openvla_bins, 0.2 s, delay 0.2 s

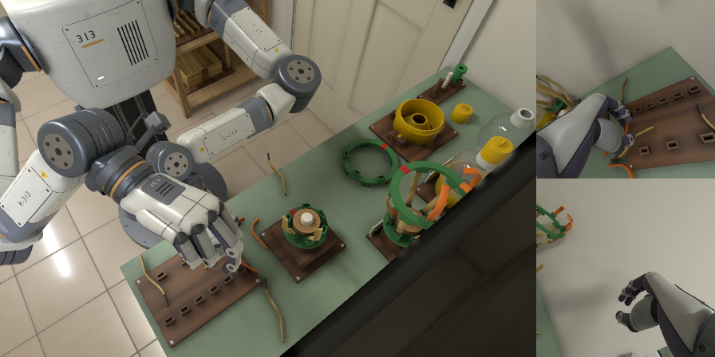R -63 105 476, 34 84 43, 83 -5 -55, 16, tips 15 31 125, 24 62 125, 7 63 125, -10 41 66, -21 39 60. L -116 144 781, -4 55 83, -76 -56 33, 17, tips 15 -31 124, 24 -63 125, 7 -63 125, -10 -40 66, -22 -39 59. Base. Camera 812, 0 -53 -85

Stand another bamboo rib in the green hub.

128 128 128 128 128 128 44 128 128 128 128 128 128 128 128 128 128 128 128 128 128 128 127 134 134 128 130 130 46 128 128 128 128 128 128 128 128 128 128 128 128 128 128 128 128 128 128
